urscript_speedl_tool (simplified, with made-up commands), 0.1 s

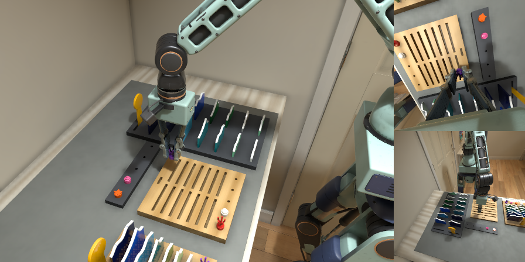R -44 578 590, -1 100 1, -95 -1 33, 17. Base. Camera 688, 2 65 76, 100 -4 0

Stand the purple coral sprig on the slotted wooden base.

speedl(in_tool([-0.051, -0.240, -0.013, 0.00, 0.00, 0.00]), a=5)
rq_move(255)
set_base([0.000, 0.000, 0.00])
